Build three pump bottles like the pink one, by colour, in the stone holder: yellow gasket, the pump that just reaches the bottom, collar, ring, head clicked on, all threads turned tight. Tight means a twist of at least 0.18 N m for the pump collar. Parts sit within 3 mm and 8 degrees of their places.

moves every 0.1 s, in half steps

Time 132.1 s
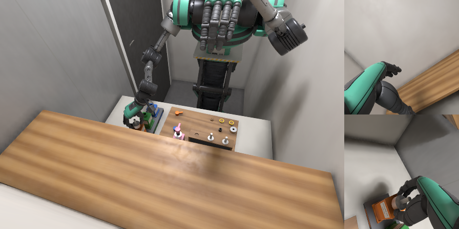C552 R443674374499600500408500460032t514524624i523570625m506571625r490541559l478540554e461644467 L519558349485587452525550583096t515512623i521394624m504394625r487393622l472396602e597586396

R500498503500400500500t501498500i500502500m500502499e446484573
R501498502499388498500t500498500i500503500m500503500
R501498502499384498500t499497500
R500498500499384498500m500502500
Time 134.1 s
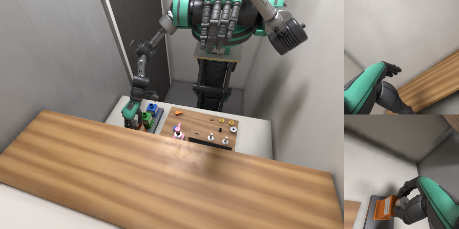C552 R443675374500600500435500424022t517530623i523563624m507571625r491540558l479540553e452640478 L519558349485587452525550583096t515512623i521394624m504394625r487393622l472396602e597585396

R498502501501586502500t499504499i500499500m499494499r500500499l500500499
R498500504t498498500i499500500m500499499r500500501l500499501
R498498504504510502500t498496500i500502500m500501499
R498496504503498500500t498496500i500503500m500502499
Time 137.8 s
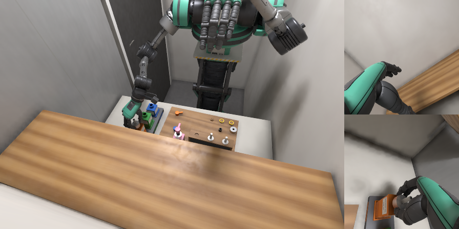C552 R443674374499600500427500432026t515527624i525567625m506570625r490543556l478542551e455642475 L519558349485587452525550583096t515512623i521394624m504394625r487393622l472396602e597585396

R500502500500512500500t507519494i497491498m500490497
R500502500500522500500t507518495
R500502500500520500500i497492498
Rt507520494i498491498m499489496
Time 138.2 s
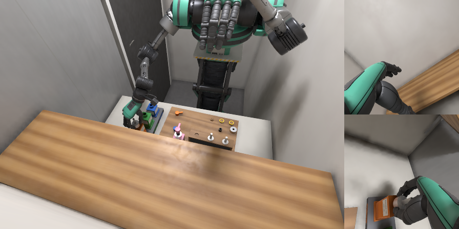C552 R443674374499600500421499439026t517527624i524566625m506571625r490543556l478542551e456642474 L519558349485587452525550583096t515512623i521394624m504394625r487393622l472396602e597585396

Rt504523492i498490497m499486495
Rt504526491i498489497m500485495
Rt503526491
R500502500t503522493i499491498m500488496
R503504498t502519494i499493498m500489497
R505506497t502517495i499494498m500490497
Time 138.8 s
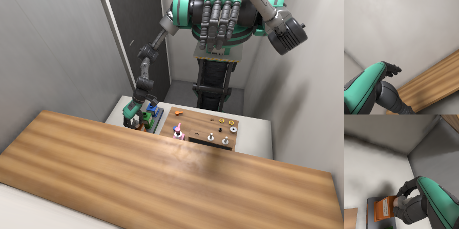C552 R443675374499600500420499440025t518528624i524566625m506570625r490543556l478542551e456642473 L519558349485587452525550583096t515512623i521394624m504394625r487393622l472396602e597585396

R503506498t501513496i499495498m500492497
R502506499t500505499i499498500m500497499
Rt500499500i500500501m500501500
Ri500501500
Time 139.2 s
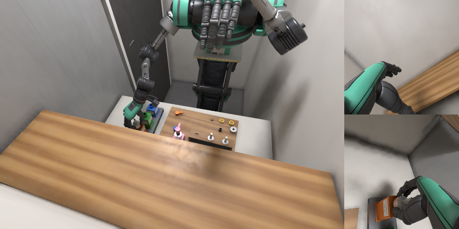C552 R444675373499600500420499441027t518526624i524566625m506571625r490543556l478542551e457642473 L519558349485587452525550583096t515512623i521394624m504394625r487393622l472396602e597585396

Rt500499500i500502500m500502501
Rt500499500i500503500m500502500
Rt500494500i500506500m500505500r500499501l500500501
Rt499490500i500508500m500507500r500498504l501498503
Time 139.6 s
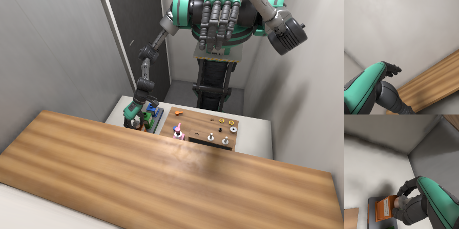C552 R443676374499600500419500441031t518525624i524569625m506573625r490543556l478542551e457643473 L519558349485587452525550583096t515512623i521394624m504394625r487393622l472396602e597585396

Rt498492500i500507500m500505500l501497504
Rt498496500m501501500r500498507l500499503
Rl500499502
R497494502t499500500r500500504l500500502
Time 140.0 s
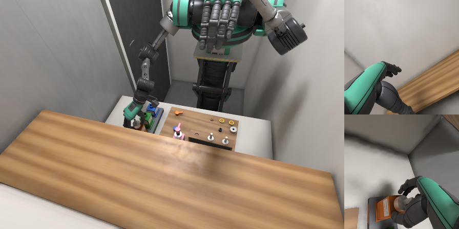C552 R443676374499600500419500441046t516516624i524577625m506578625r490540562l478540555e457643473 L519558349485587452525550583096t515512623i521394624m504394625r487393622l472396602e597585396

R495490506t499503500i500498500m500498500r500500503l501499505
Rt499505500i500495500m500495500
R497496502
Rt500504500i500495500m500495500
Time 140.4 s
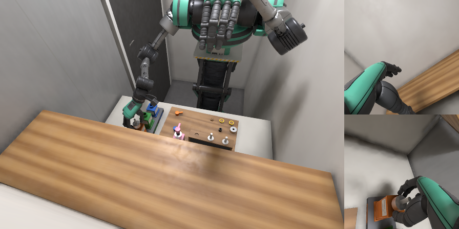C552 R443674374500600500420500441038t515520624i524573625m507574625r490540566l479539560e456642473 L519558349485587452525550583096t515512623i521394624m504394625r487393622l472396602e597585396

Rt500504500i500496500m500495500
hold
Rt500501500i500499500m500499500
Rt501506499i499498499m500498499r500500499l500500499
Rt501511498i499495499m500496499r500500497l500500497
Rt501514497i499494499m500494498l501500497
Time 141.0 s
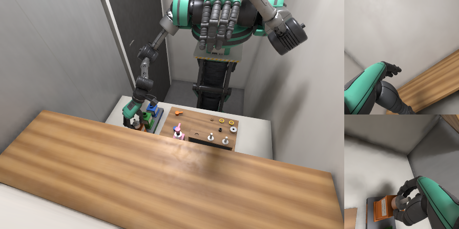C552 R443674374499600500420500441031t515524624i523569625m507570625r490540565l479539559e456642473 L519558349485587452525550583096t515512623i521394624m504394625r487393622l472396602e597585396

Rt501512497r500500497
Rt501513497i499492499m499493498r500500497l501501497
hold
Rr500500497
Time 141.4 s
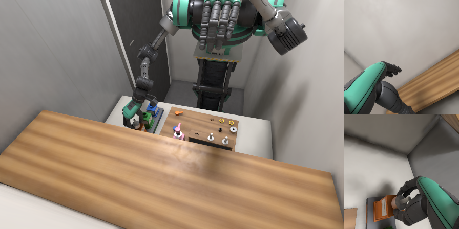C552 R443674374499600500420499441029t515525624i523569626m506569625r491540561l479539556e456642473 L519558349485587452525550583096t515512623i521394624m504394625r487393622l472396602e597585396

Rr500500497l500500498
R501500502502504499500
R501502502502536499500t501511497i500494498m500495498r499501498l500500498e515500472
R500502500500570500500t500509498i500495499m500496499
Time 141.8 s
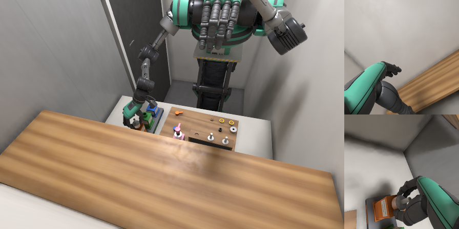C552 R442674374500600500414500448029t514524624i524568625m506569625r490540558l479540553e457642471 L519558349485587452525550583096t515512623i521394624m504394625r487393622l472396602e597585396

R502502499501558502500t501503500i500499500m500498500r500501500l500501500
R502500499501520502500t502500500i499502501m500499500r501499501l500500501
R498498501500462500500t503499500i499502500m500501500
R500498503499416498500t502498500i499503500m500502500
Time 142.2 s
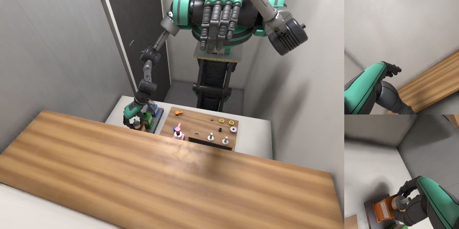C552 R443674374500600500408500462032t514523624i523569626m506570625r491540559l479540553e460643468 L519558348485587452525550583096t515512623i521394624m504394625r487393622l472396602e597585396

R500500503500392500500t501498500i500503500m500503500
R501498502500386500500t500495500i500506500m500504500r500500501l500500501e447470567
R502498499499384498500t500496500r499500503l500500503
R502496499499384498500t500498500i500503500r499500503l500500503
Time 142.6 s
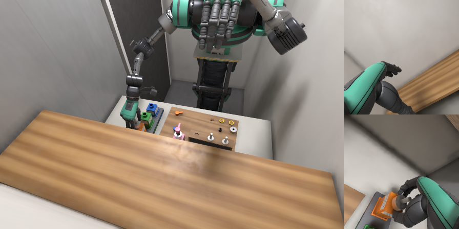C552 R443675374499600502471501404041t515519624i523575626m506574625r491540561l479540555e449638481 L519558349485587452525550583096t515512623i521394624m504394625r487393622l472396602e597585396

R500496500496386498500m500501500l500500503
R497496500496390498500t500502500i501498500m500498500r500501505l500499504
R496496498496390498500t500505500i500494500m500495500
R500496497499390498500i500494500m500495500
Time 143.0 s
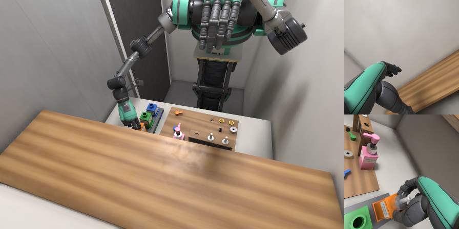C552 R442675375499600501547501412035t515521624i524572626m506571625r490540566l478539559e448633477 L519558349485587452525550583096t515512623i521394624m504394625r487393622l472396602e597585396

R503496498499424498500t500504500i500495500m500496500
R503498498497470500500t500501500
R501502502500528500500t501506499i500496499m500497499r500500499l501500499
R498502504500574500500t501512497i499494498m500495498r500500497l501500497
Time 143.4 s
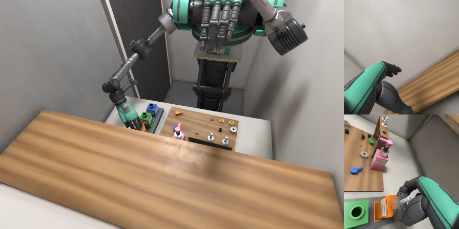C552 R443675374500600501560501420031t515523624i524569626m506569625r490541566l478539560e449631471 L519558348485587452525550583096t515512623i521394624m504394625r487393622l472396602e597585396

R498502504500598500500t501513497m500495498
R501502502498602501500t502511498i499496499
R503500498498570501500t502503500i500499500m500498500r500500501l500500501
R500498497t503498500i500501500m500499500r500500502
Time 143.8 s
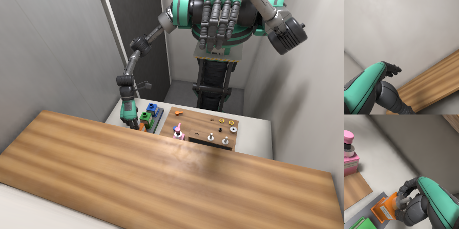C552 R443675374499600500500500400030t511524624i524569625m506569625r490540564l479539558e446634482 L519558349485587452525550583096t515512623i521394624m504394625r487393622l472396602e597585396

R499496498500502500500t503497500i500501500m500501500
R500496500502494499500t502497500i500502500m500502500l500500501
R500496500500480500500t501497500i500503500m500503500
R501498502499466498500t502501501i500499500m500498500r500500501l500500501
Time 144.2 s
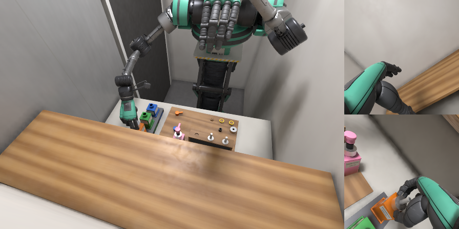C552 R443674374499600500509500400036t514520624i524571625m506572625r490540565l479539559e446633481 L519558349485587452525550583096t515512623i521394624m504394625r487393622l472396602e597585396

R500498500499472498500i500499500m500499500
R500500500500490500500t502508499i499496499m500496499r500500499l500500499
Rt500504500i500498500m500499500r499500500l500500501
R501500502500502500500t500504499m500498499l501500500
